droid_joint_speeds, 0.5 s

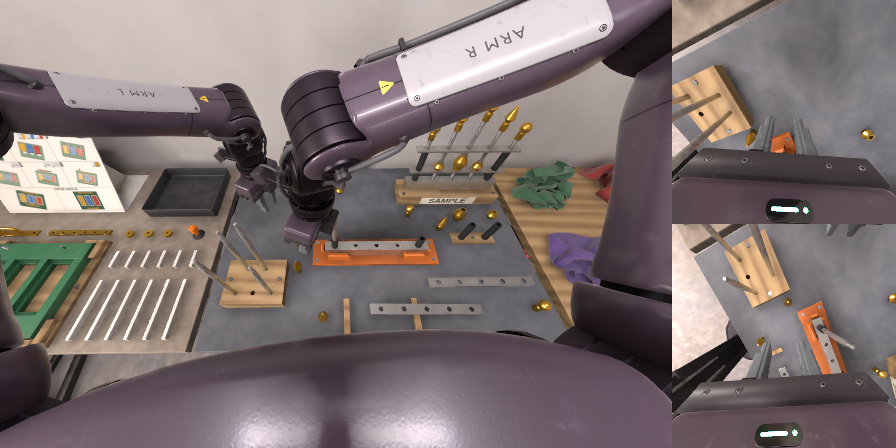R joints 125 16 -107 121 -60 20 133, 359 22 1118, 6 13 -99, 90 -43 0, 36. L joints 115 20 -132 87 -58 24 -147, 543 138 1022, 0 0 -100, 84 -54 0, 27. Torso joints 821. Base. Camera 127 -7 1520, 55 -6 -83, -11 -99 0

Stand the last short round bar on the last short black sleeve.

[-0.10, -0.62, 0.14, -0.39, 0.10, -0.09, 0.17, 0.68, 0.00, 0.00, 0.00, 0.00, 0.00, 0.00, 0.00, 0.75, 0.001, 0.000, 0.000, 0.000]
